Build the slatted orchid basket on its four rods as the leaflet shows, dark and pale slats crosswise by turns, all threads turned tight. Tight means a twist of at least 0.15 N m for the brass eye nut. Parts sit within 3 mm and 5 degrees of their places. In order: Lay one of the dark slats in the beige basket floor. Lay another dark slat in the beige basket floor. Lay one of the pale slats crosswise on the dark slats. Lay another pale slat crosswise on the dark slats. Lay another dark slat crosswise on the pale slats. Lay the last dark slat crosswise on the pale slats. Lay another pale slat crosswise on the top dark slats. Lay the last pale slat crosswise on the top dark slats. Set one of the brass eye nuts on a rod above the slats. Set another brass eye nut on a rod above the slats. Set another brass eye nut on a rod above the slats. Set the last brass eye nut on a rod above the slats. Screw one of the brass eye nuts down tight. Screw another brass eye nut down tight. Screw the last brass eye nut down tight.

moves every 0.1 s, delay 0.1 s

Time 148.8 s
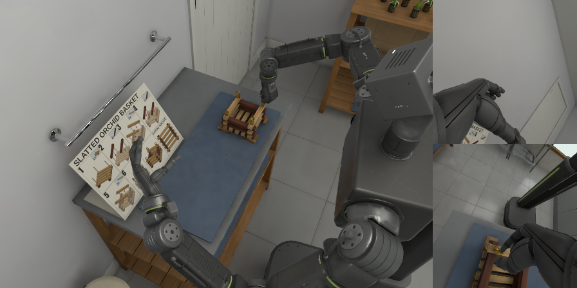C553 R550764507464586537561552440006t513526604i513552605m505537563r492534555l482533550e617689491 L467676376537484592590530469081t513510603i518411604m503411605r489410602l476412586e527734301

R502510500501469498500
R501518500
R500519498500511501500
R499514497499538502500
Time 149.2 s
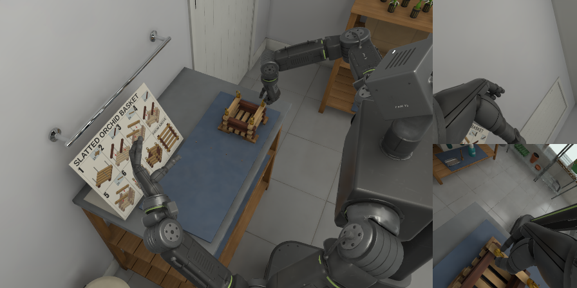C553 R550768507455586524579551466006t513526604i513552605m505537563r492534555l482533550e617690491 L467676375537484592590530469081t513510603i518411604m503411605r489410602l476412586e527734301

R498507495499559503500
R497502495498569503500
R496501496498572503500
R495500497498572504500
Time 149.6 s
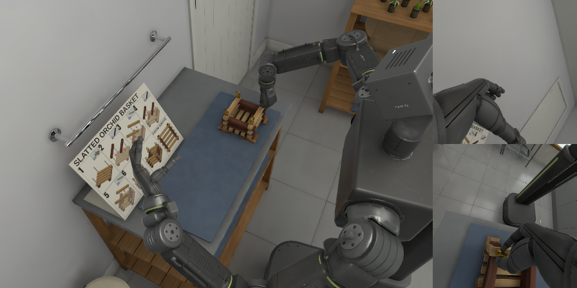C553 R550771507475585546541552425005t512526604i513551605m505537563r492534555l482533550e615692491 L467676375537484592590530469081t513510603i518411604m503411605r489410602l476412586e527734301

R495500499498572504500i499502500
R495500500498573504500t501501500
R495500501498573504500
R495500502498573504500i499502501
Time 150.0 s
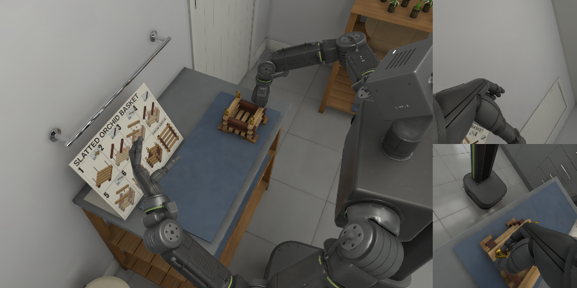C553 R549771507514586549470550419006t512525605i513551605m505537563r492534555l482533550e615693491 L467676375537484592590530469081t513510603i518411604m503411605r489410602l476412586e527734301

R496499504498572504500t502502500
R498499504498573504500e502495501
R499499505499573504500t502503500
R500499504499573504500
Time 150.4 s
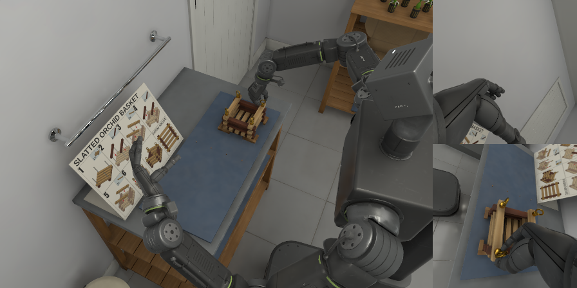C553 R549771507542588522418547468008t512525605i512554606m505537563r492534555l482533550e615693491 L467676375537484592590530469081t513510603i518411604m503411605r489410602l476412586e527734301

R501499504499572504500
R502499504498572504500t501503499i500498499
R503499504498573504500
R503499503499573504500i500497499
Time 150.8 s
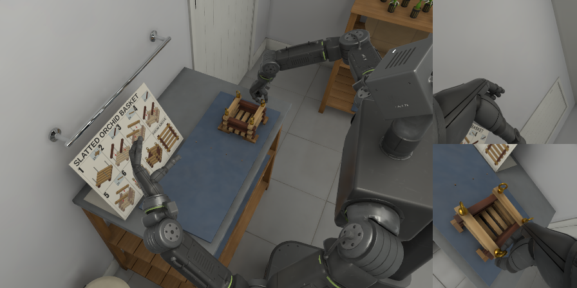C553 R549771508538590479423543547006t513526605i513554606m505537563r492534555l482533550e618691491 L467676376537484592590530469081t513510603i518411604m503411605r489410602l476412586e527734301

R504498503499567504500
R504498502499558503500
R503498501499541502500i500497499
R502499499500524501500
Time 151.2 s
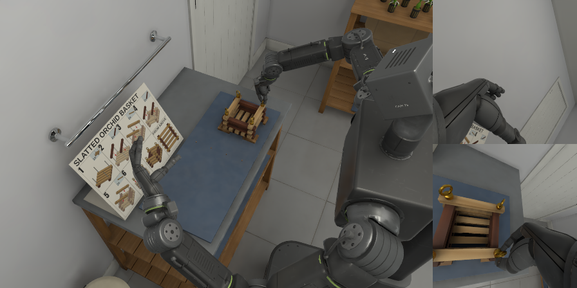C553 R549771508515591460465542584006t512526605i513553605m505537563r492534555l482533550e619690491 L467676376537484592590530469081t513510603i518411604m503411605r489410602l476412586e527734301

R501499499
hold
hold
hold
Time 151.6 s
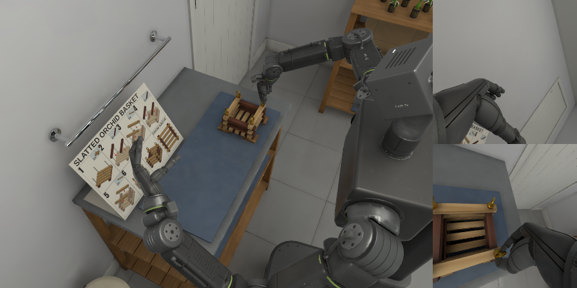C553 R549771508509591459477542588006t512526605i513553605m505537563r492534555l482533550e620690491 L467676376537484592590530469081t513510603i518411604m503411605r489410602l476412586e527734301

R500489498500494500500
R499480498500485499500i500497500
R498477497501467498500t502502499
R497481497501449498500t501501500i500498500
R497488496502437497500t500499500i500501500
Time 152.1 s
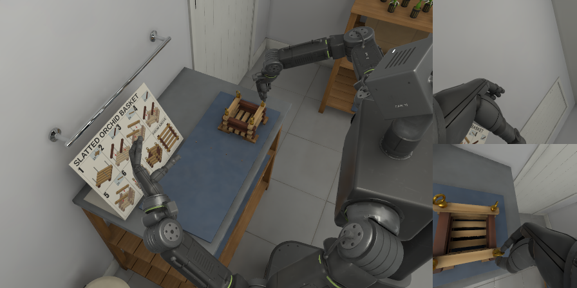C553 R549767508516591461464542583003t513528604i513551605m505537563r492534555l482533550e620689491 L467676376537484592590530469081t513510603i518411604m503411605r489410602l476412586e527734301

R497494495502432497500
R498498495502430497500t499498500i500502500
R499499494502429497500
R500499494502429497500
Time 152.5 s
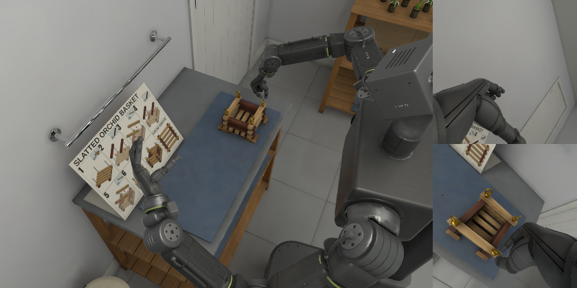C553 R549764507542590489415543530005t513527604i513552605m505537563r492534555l482533550e619689491 L467676376537484592590530469081t513510603i518411604m503411605r489410602l476412586e527734301

R501499494502429497500e493503500
R502499494502430497500e491501501
R503500495502430497500e494503500
R504500495502430496500e494503500
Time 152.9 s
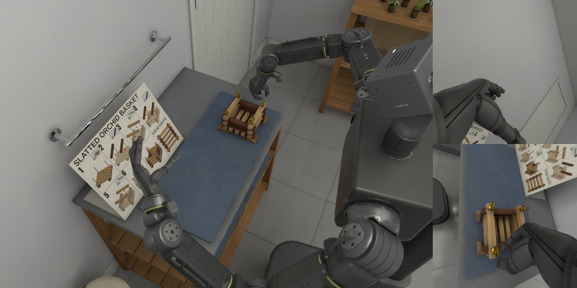C553 R549764507541589522417546469006t513526604i513552605m505537563r492534555l482533550e618690491 L467676376537484592590530469081t513510603i518411604m503411605r489410602l476412586e527733301

R505500496502429496500
R505499497502429496500
R506499498502429496500
R506499498502430496500
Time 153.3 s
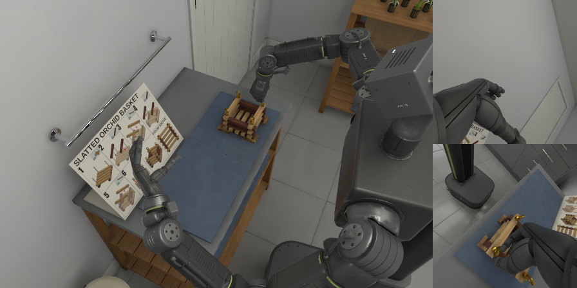C553 R549764507514586548467550420006t513526604i513552605m505537563r492534555l482533550e616690491 L467676376537484592590530469081t513510603i518411604m503411605r489410602l476412586e527734301

R506499499502430496500
R505499500502430496500
R505500502501432497500
R504501502501443497500
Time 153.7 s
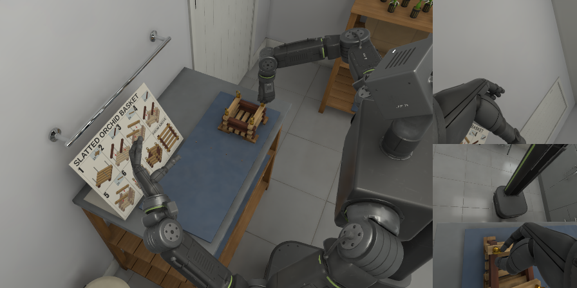C553 R550764507477585547537552423006t513526604i513552605m505537563r492534555l482533550e617690491 L467676376537484592590530469081t513510603i518411604m503411605r489410602l476412586e527734301

R503504501501458498500
R502512500501475499500
R501520499501492499500
R499519498500518501500
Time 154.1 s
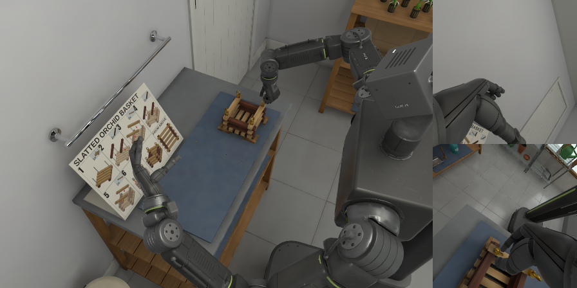C553 R550766507458586529573551454006t513526604i513552605m505537563r492534555l482533550e617690491 L467676376537484592590530469081t513510603i518411604m503411605r489410602l476412586e527734301

R498513496499543502500
R497505496499561503500
R496501496498568503500
R495500497498570504500e495501500
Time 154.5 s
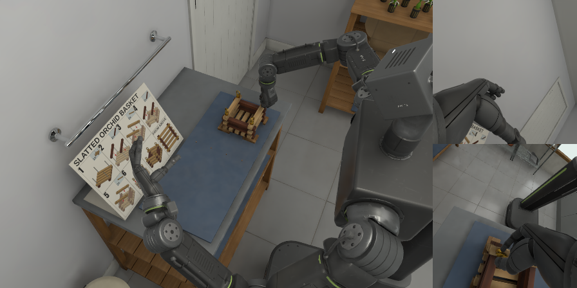C553 R550771507470586542552552432005t513526604i513551605m505537563r492534555l482533550e615693491 L467676376537484592590530469081t513510603i518411604m503411605r489410602l476412586e527734301

R495500498498570504500
R495500500498571504500i499502501
R496500501498571504500
R496500502498571504500t501502501
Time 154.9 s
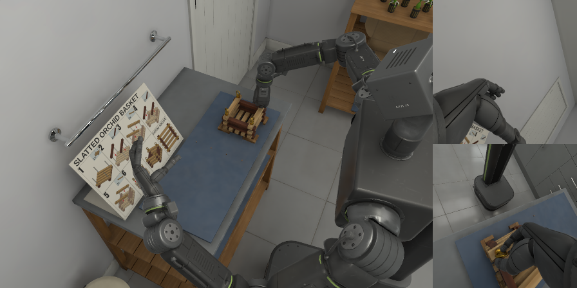C553 R549771507506586551484551415006t512525604i513551605m505537563r492534555l482533550e614693491 L467676375537484592590530469081t513510603i518411604m503411605r489410602l476412586e527733301

R497499503498570504500
R497499504498570504500
R498499504498570504500t501503500i499501500
R499499504499571504500
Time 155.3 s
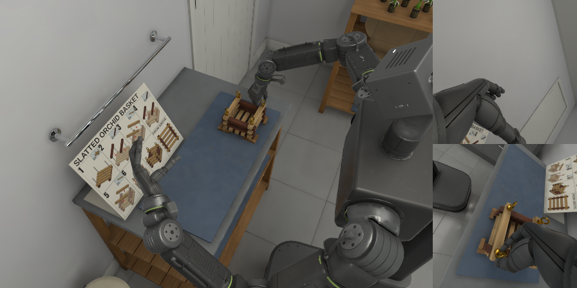C553 R549771507537588530426547453007t512525605i513553606m505537563r492534555l482533550e615693491 L467676375537484592590530469081t513510603i518411604m503411605r489410602l476412586e527733301

R500499504499571504500t501502499
R501499504499571504500
R502499504498570504500i500498499
R503499503498570504500t502503499
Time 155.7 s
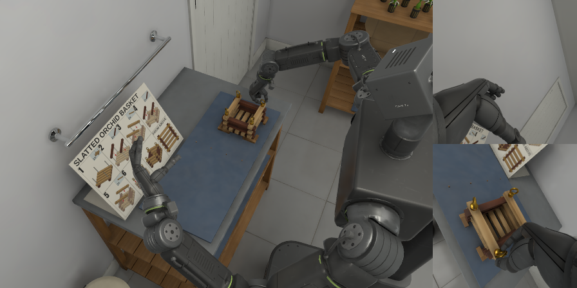C553 R549771508542590489415543530008t512526605i512555606m505537563r492534555l482533550e618692491 L467676376537484592590530469081t513510603i518411604m503411605r489410602l476412586e527733301

R504499503498569503500i500497499
R504498502499563503500t502503499
R504498501499553503500
R503499500500535502500t502503499i500497499
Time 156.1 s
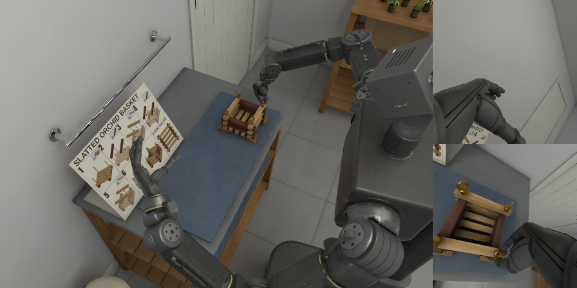C553 R549771508523590464452543577007t512526605i513554605m505537563r492534555l482533550e619691491 L467676376537484592590530469081t513510603i518411604m503411605r489410602l476412586e527733301

hold
Ri500497499
Rt502503499
Ri500497500
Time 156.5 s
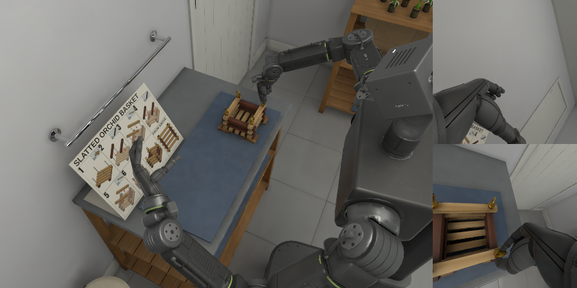C553 R549771508509591459476542588006t513526604i513553605m505537563r492534555l482533550e620691491 L467676376537484592590530469081t513510603i518411604m503411605r489410602l476412586e527733301

hold
R500493499500497500500
R499484499500492500500
R498478498500477499500i500497499
